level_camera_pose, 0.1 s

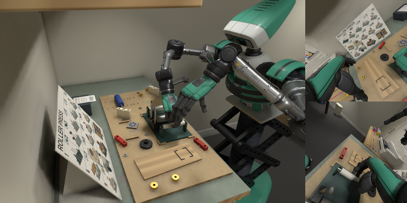R 101 535 785, -2 100 0, 35 0 -94, 14, tips 15 30 124, 24 59 125, 6 59 125, -10 43 56, -22 42 51. L 130 375 616, 0 100 0, 94 0 35, 96, tips 15 12 123, 21 -106 124, 4 -106 125, -12 -107 122, -28 -104 102. Base. Camera 1415, 0 47 88, 100 -1 0
R525634446498600500535500406014t500500500i500500500m500500500r500500500l500500500 L533594404500600500594500535096t500500500i500500500m500500500r500500500l500500500 B500500500

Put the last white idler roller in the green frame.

R525635446498600500535500406000t502515495i499492498m500493497l501500500
